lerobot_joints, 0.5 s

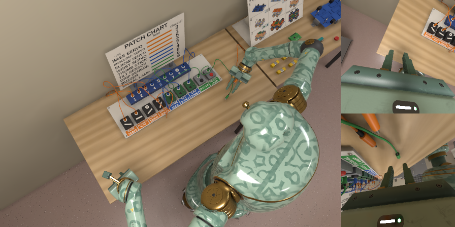R joints 47 84 -83 101 155 -61 84, 303 -336 56, -3 75 -66, -100 -4 1, 26. L joints 62 95 -57 131 95 -74 56, 415 397 250, 50 -5 -87, -10 -100 0, 26. Torso joints 366. Base. Camera 161 393 1412, 21 -28 -93, -78 -62 1
{"right_j1.pos": 46.8, "right_j2.pos": 84.1, "right_j3.pos": -83.0, "right_j4.pos": 101.2, "right_j5.pos": 154.8, "right_j6.pos": -60.8, "right_j7.pos": 84.3, "right_grip.pos": 24, "left_j1.pos": 62.2, "left_j2.pos": 94.8, "left_j3.pos": -57.2, "left_j4.pos": 130.6, "left_j5.pos": 95.4, "left_j6.pos": -73.8, "left_j7.pos": 55.9, "left_grip.pos": 24, "t1.pos": 366.0, "forward.pos": 0.0, "left.pos": 0.0, "turn_left.pos": 0.0}

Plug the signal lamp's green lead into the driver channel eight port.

{"right_j1.pos": 45.7, "right_j2.pos": 82.1, "right_j3.pos": -83.6, "right_j4.pos": 100.8, "right_j5.pos": 153.2, "right_j6.pos": -58.5, "right_j7.pos": 83.3, "right_grip.pos": 24, "left_j1.pos": 62.2, "left_j2.pos": 94.8, "left_j3.pos": -57.2, "left_j4.pos": 130.5, "left_j5.pos": 95.4, "left_j6.pos": -73.9, "left_j7.pos": 55.9, "left_grip.pos": 24, "t1.pos": 366.0, "forward.pos": 0.0, "left.pos": 0.0, "turn_left.pos": 0.0}
